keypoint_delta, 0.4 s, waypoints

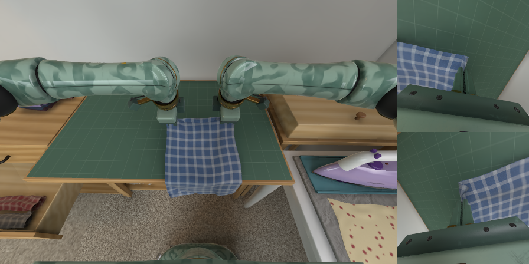R 86 370 357, 0 94 34, -1 34 -94, 2. L -84 372 354, 0 94 34, 1 -34 94, 2. Base. Head 0 52. Camera 1284, 0 78 62, 100 0 0

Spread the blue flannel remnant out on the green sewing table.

R501532539500495509500494518 L500532540500492517500498510 B500500500 E500500
